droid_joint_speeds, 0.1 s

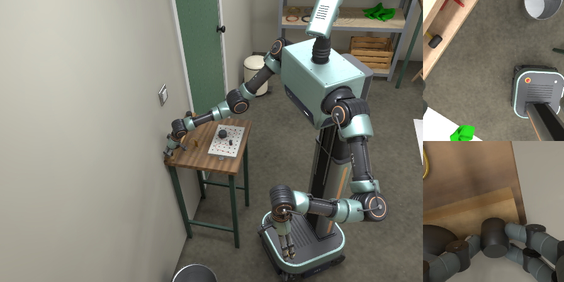R joints 38 7 43 -13 -62 -39, 663 -383 46, 29 -31 -91, 76 64 2, 20, tips 0 -19 144, 12 19 145, -12 17 146. L joints 13 52 111 58 -115 108, 433 424 271, 0 0 -100, 0 -100 0, 126, tips 0 75 145, 12 -74 147, -12 -74 147. Torso joints 886. Base. Camera 765 957 1376, -18 -69 -70, -94 34 -9

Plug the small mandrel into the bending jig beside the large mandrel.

[-0.20, 0.04, 0.71, 0.10, -0.50, -0.12, 0.96, 0.000, 0.000, 0.000, 0.000, 0.000, 0.000, 0.000, 0.000, 0.000, -0.01, 0.01, 0.01, 0.01, 0.01, 0.01, 0.00, 0.000, 0.000, 0.000, 0.000, 0.000, 0.000, 0.000, 0.000, 0.000, 0.000, 0.000, 0.000, 0.00]
